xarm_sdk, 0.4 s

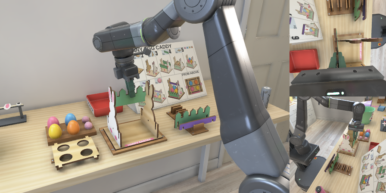R 599 111 924, 0 -18 -98, -100 0 0, 5. Base. Camera -161 417 1269, 83 -39 -40, -43 -90 1
arm.set_servo_cartesian([599.4, 110.6, 923.5, 180.0, -10.1, -90.0])
arm.set_gripper_position(42)
base.move(0.0, 0.0, 0.0)

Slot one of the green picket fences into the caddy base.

arm.set_servo_cartesian([597.6, 133.5, 896.3, 179.9, -9.8, -90.0])
arm.set_gripper_position(0)
base.move(0.0, -0.1, 0.0)
